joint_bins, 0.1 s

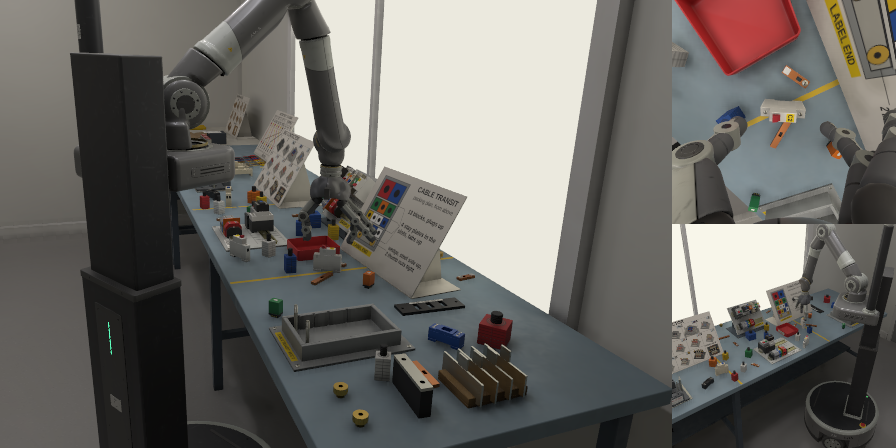R joints 24 40 1 127 -7 15 35, 433 -162 110, 0 0 -100, 51 -86 0, 101, tips 0 -63 176, 30 125 157, 0 61 178, -30 125 157. Torso joints 922. Base. Camera -770 -1126 608, 75 59 -29, 62 -78 3

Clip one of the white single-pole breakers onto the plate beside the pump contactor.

128 133 128 127 129 123 129 169 128 128 128 128 128 128 128 128 128 128 128 128 128 128 128 128
